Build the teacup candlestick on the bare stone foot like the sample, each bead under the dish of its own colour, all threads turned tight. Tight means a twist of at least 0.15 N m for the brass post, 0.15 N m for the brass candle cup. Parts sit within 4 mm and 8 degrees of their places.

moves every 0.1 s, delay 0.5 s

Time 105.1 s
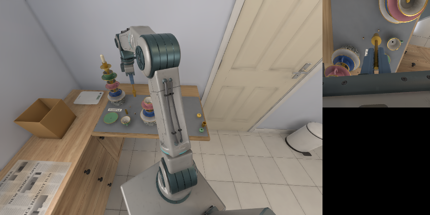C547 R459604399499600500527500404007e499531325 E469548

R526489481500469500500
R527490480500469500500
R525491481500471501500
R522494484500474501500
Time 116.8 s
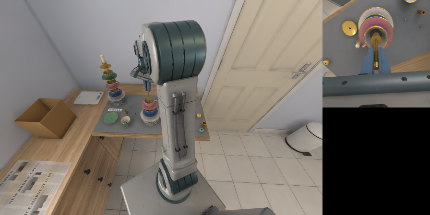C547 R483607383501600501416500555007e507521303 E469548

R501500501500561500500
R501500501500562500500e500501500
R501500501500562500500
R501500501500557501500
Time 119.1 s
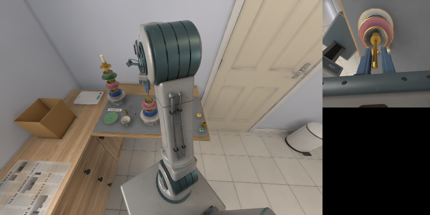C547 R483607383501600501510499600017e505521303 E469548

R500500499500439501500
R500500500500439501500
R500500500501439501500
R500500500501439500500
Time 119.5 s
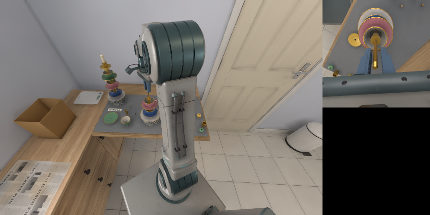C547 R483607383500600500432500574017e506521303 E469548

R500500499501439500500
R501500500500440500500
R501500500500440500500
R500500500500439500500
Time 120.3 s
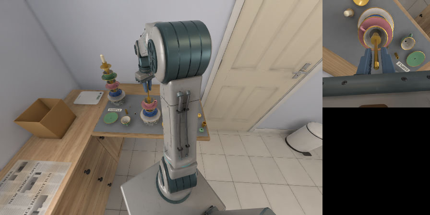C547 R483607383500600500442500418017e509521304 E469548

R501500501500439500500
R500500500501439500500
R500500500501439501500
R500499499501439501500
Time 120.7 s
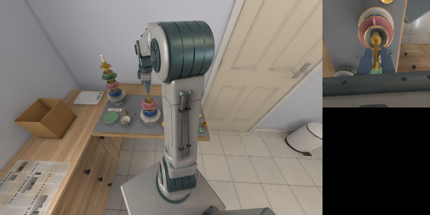C547 R483607383499600500512500401017e510521304 E469548

R500500500500443500483
R500500500500463500500
R500500500500489500500
R500500500500521500500
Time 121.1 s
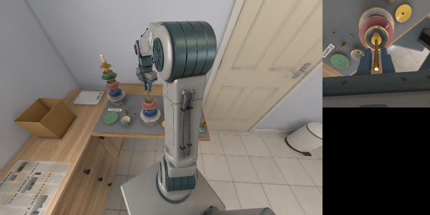C547 R483607383500600500588500452017e512521305 E469548

R500500500500545500500
R500500500500557500500
R500500500499560499500
R500500500499561499500
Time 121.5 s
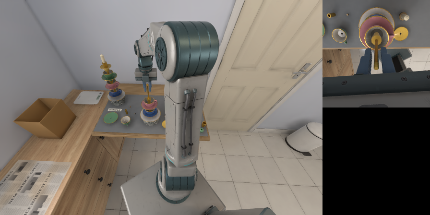C547 R483607383500600499600500503017e513522306 E469548

R500500500499561500500
R500500500500561500500
R500500500499561499500
R500500500499561499500
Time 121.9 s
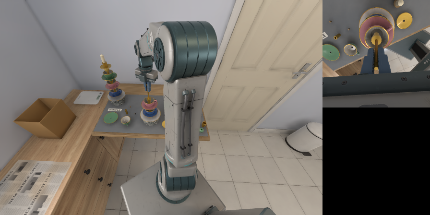C547 R483607383500600500584500446007e512521305 E469548

R500500500499560499500
R500500500499560499500
R500500500499561500500
R500500501498561500500
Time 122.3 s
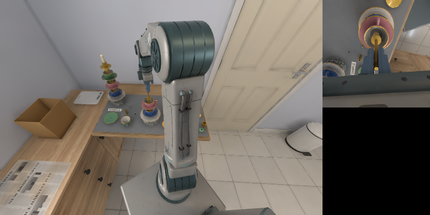C547 R483607383499600500516500401007e510521304 E469548

R500500501498558500500
R500500500498545500500
R500500500499531500500
R500500500499523500500
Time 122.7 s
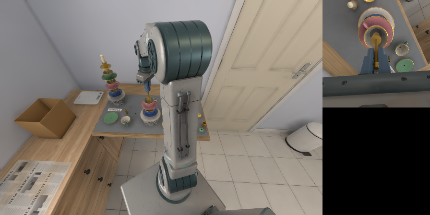C547 R483607383499600501438501422007e509521304 E469548

R500500501499521501500
R500500501499520501500
R500500501499522501500
R500500501499535501500
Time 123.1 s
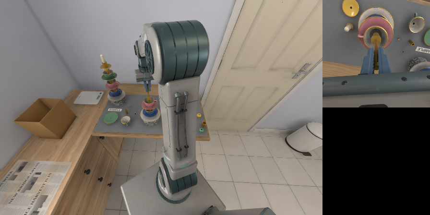C547 R483607383500600501402500481007e508521303 E469548

R500500501499550501500
R500500500499559501500
R500500500499561501500
R500500501499561501500
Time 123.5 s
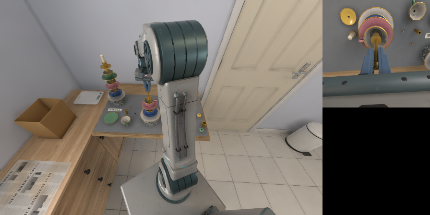C547 R483607383500600501400500510007e507521303 E469548

R500500501499561501500
R500500501499561501500
R501500501500561501500
R501500500500560500500
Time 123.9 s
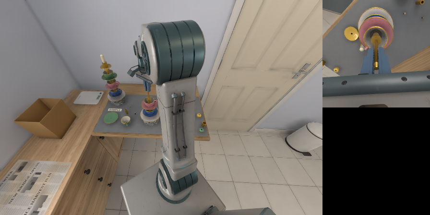C547 R483607383501600501429500570007e506521303 E469548

R501500500500560500500e500500501
R501500500500561500500
R501500500500557500500
R500500500500538500500
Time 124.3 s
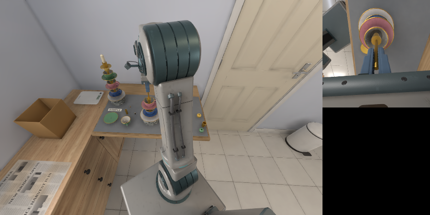C547 R483607383501600500505500600007e505521303 E469548

hold
hold
hold
R500500500500477500510
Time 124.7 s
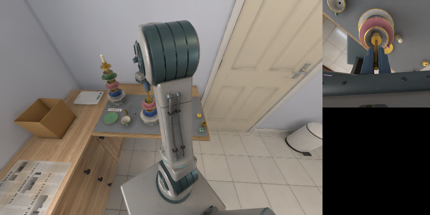C547 R483608383501600500577499564007e504521303 E469548

R500500500500454500500
R500500500500440501500
R500500500500439501500
R500500500500439500500
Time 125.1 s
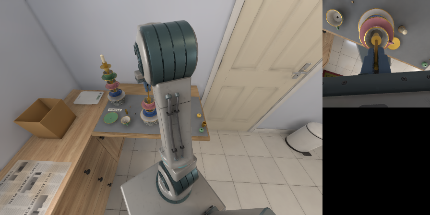C547 R483608383501600500590499544007e503521303 E469548

R499500500500439500500
R499500500500439500500
R500500500500439501500
R500500500500439501500
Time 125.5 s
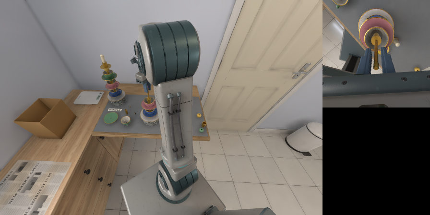C547 R483608383500600500548500588017e504521303 E469548

R500500499501439501500
R500500500501440500500
R500499499501440500500
R500499500500439500500
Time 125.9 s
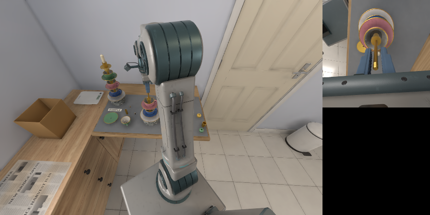C547 R483608383501600500467500594017e505521303 E469548

R500500500500439500500
R500500500500439500500
R500500499500439500500
R500500499500439501500
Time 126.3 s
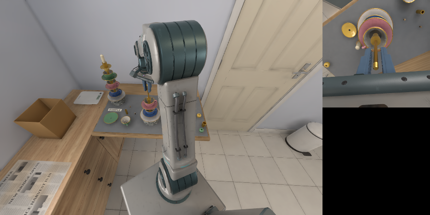C547 R482608383500600501404500529017e507521303 E469548

R501500500501440501500
R500500500501440501500
R500500500501439500500
R500500500500439500500
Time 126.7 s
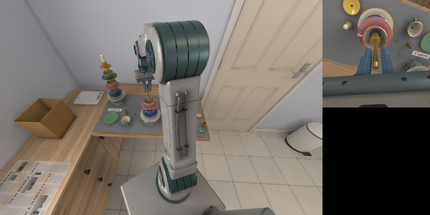C547 R483607383500600500415500448017e508521304 E469548

R500500500500439500500
R501500500501439501500
R501500500501439501500
R500500500501439500500
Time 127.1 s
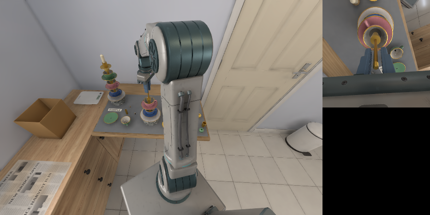C547 R483607382499600500471500404017e509521304 E469548

R499500501501439500500
R500500500501439500500
R501500500500444501483
R500500500500463500500
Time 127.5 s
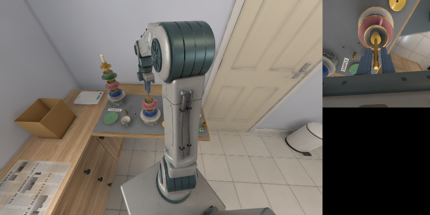C547 R483608382499600500552500415017e511521305 E469548

R499500500500489500500
R499500500500520500500
R499500500500545500500
R499500500500558500500
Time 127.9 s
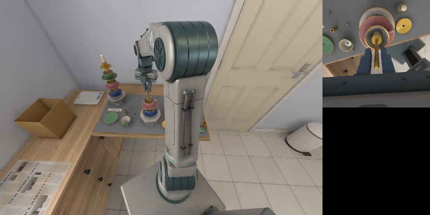C547 R483608383500600500598500482017e512521305 E469548

R500500500499561500500
R500500500499560500500
R500500500499560500500
R500500500499561500500
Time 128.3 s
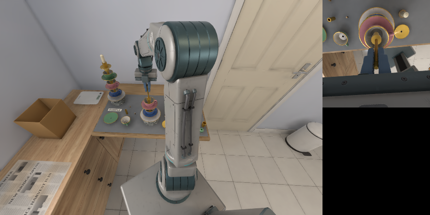C547 R483608383501600500599499485007e512522306 E469548

R500500500499561500500
R500500500499561500500
R500500500499561500500
R500500499499561500500
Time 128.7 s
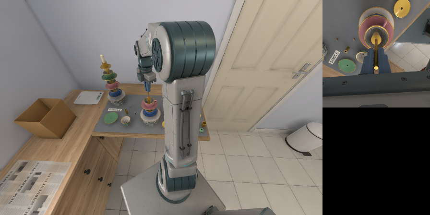C547 R483608383500600500556500417007e511521305 E469548

R500500499499561500500
R500500499498561500500
R500500499498561500500
R500500499498561500500
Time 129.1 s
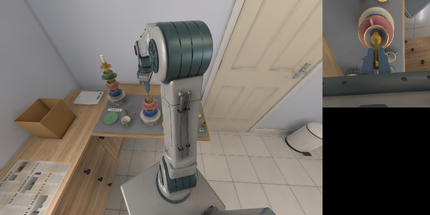C547 R483608383500600501475501403007e509521304 E469548

R500500499498561500500
R499500499499561501500
R499500499499560501500
R499500499499560501500
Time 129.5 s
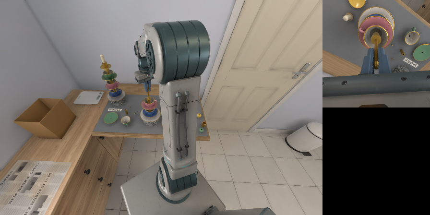C547 R483608383500600501411501454007e508521303 E469548

R499500499499561501500
R499500499499561501500
R499500499499561500500
R499500499499561500500
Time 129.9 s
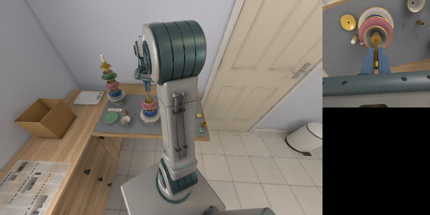C547 R483608383501600501410500545007e506521303 E469548

R499500499500561500500
R499500500500561500500e500500501
R499500500500560500500
R499500500499560500500
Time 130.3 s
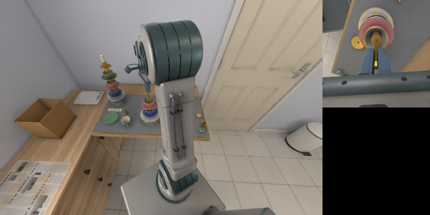C547 R483608383501600501463500593007e505521303 E469548

R499500500499557500500
R499500500500538500500
R499500500500516500500
hold
